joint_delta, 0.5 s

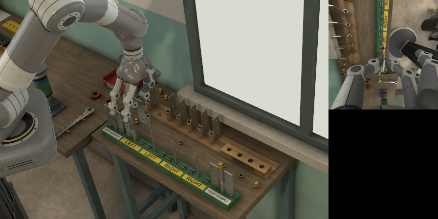R joints 35 37 62 125 -61 60 -170, 446 113 248, -8 -6 -100, -85 -52 9, 0, tips 0 -11 175, 30 94 176, 0 10 177, -30 94 176. Torso joints 946. Camera 301 -1243 1365, 12 75 -65, 95 -28 -14

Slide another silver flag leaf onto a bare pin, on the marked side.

R485513483493491500508500t500517492i500500500m500473485r500500500
